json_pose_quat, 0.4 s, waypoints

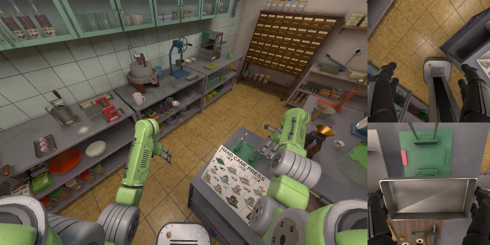R 530 -521 192, 0 0 -100, 69 -72 0, 126, tips 18 -89 136, 18 90 136, -18 90 136, -18 -90 136. L 436 152 213, 0 0 -100, 0 -100 0, 126, tips 18 74 147, 18 -74 147, -18 -74 147, -18 74 147. Base. Camera 114 1 840, 69 1 -72, 1 -100 0
{"right": {"position": [0.530, -0.521, 0.192], "rotation": [0.002, 0.929, 0.371, -0.001], "gripper": 0.126, "thumb": [0.018, -0.089, 0.136], "index": [0.018, 0.090, 0.136], "middle": [-0.018, 0.090, 0.136], "ring": [-0.018, -0.090, 0.136]}, "left": {"position": [0.436, 0.152, 0.213], "rotation": [0.001, 1.000, 0.001, -0.001], "gripper": 0.126, "thumb": [0.018, 0.074, 0.147], "index": [0.018, -0.074, 0.147], "middle": [-0.018, -0.074, 0.147], "ring": [-0.018, 0.074, 0.147]}, "base": [0.000, 0.000, 0.000]}

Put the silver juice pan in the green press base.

{"right": {"position": [0.528, -0.522, 0.193], "rotation": [-0.001, 0.929, 0.371, 0.000], "thumb": [0.018, -0.075, 0.143], "index": [0.018, 0.071, 0.145], "middle": [-0.018, 0.069, 0.145], "ring": [-0.018, -0.069, 0.145]}, "left": {"position": [0.434, 0.151, 0.213], "rotation": [0.000, 1.000, 0.000, 0.000]}, "base": [0.057, 0.059, 0.000]}
